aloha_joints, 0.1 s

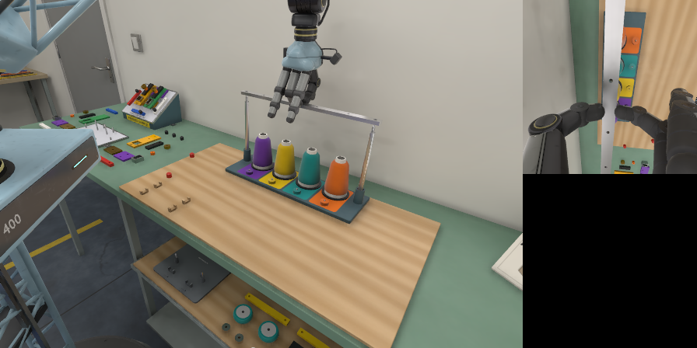R joints -1 49 56 86 -44 65 -166, 680 441 274, 4 5 -100, -64 -77 -6, 14, tips 0 -20 158, 30 108 170, 0 17 160, -30 108 170. Torso joints 592. Base. Camera 531 -416 526, 3 87 -49, 100 -3 2
[-0.021, 0.857, 0.983, 1.495, -0.760, 1.135, -2.892, 0.09, 0.000, -0.020, 0.158, 0.030, 0.108, 0.170, 0.000, 0.017, 0.160, -0.030, 0.108, 0.170, 0.592, 0.000, 0.000, 0.000]

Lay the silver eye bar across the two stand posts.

[-0.020, 0.858, 0.981, 1.498, -0.762, 1.131, -2.891, 0.00, 0.000, -0.008, 0.151, 0.030, 0.108, 0.171, 0.000, -0.002, 0.149, -0.030, 0.108, 0.170, 0.592, 0.000, 0.000, 0.000]
